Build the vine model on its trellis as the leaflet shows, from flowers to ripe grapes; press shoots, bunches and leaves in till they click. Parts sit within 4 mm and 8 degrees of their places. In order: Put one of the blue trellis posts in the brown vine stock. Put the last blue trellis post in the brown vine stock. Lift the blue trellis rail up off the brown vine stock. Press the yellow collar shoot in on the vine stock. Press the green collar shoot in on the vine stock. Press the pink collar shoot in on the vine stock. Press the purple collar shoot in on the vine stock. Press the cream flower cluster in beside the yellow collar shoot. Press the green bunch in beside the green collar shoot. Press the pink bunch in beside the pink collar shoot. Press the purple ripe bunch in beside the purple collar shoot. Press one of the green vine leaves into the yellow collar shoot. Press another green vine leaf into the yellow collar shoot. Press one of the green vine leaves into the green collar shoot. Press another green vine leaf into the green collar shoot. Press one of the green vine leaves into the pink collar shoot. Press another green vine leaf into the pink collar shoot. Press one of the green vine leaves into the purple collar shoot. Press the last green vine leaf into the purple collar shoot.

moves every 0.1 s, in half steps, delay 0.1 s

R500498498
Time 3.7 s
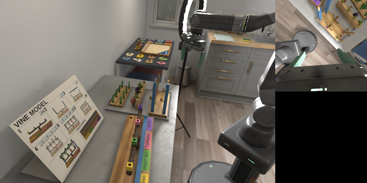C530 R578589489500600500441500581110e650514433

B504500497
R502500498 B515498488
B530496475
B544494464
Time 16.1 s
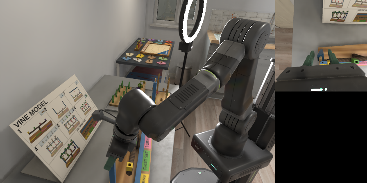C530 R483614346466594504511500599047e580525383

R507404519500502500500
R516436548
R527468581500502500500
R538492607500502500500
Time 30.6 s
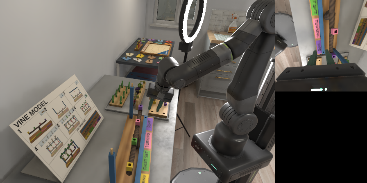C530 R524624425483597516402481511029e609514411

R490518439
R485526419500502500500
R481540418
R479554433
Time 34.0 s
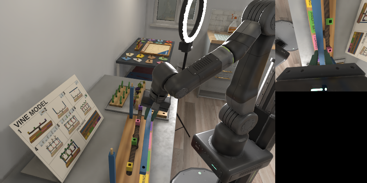C530 R516615405483597516402482511020e606514408

R426388508499500492500
R412414510497500492500
R414438510497500492500
R431474509499500494500
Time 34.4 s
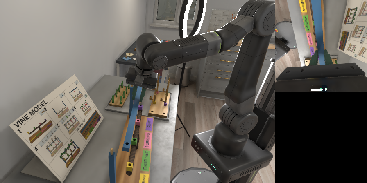C530 R500596407489598513401487512020e595516406

R452506506499498496500
R476524502
R492526501
R500516500
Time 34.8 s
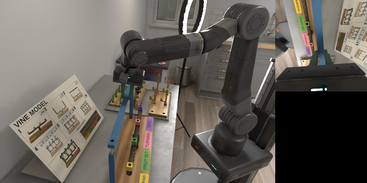C530 R492599408491599513401489511020e587519405

hold
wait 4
R504498501
hold
hold
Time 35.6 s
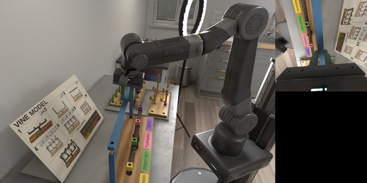C530 R493600408491599513401489511020e587519405

hold
R502502500
R504506499
R504506499
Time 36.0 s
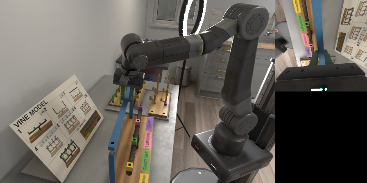C530 R493601408491599513401489511020e587519405

R502506500
R502506502
R502506502
R500504500
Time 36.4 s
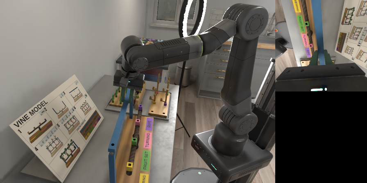C530 R493602408491599513401489511020e587519405

R496504501
R498506500
R500508500
hold
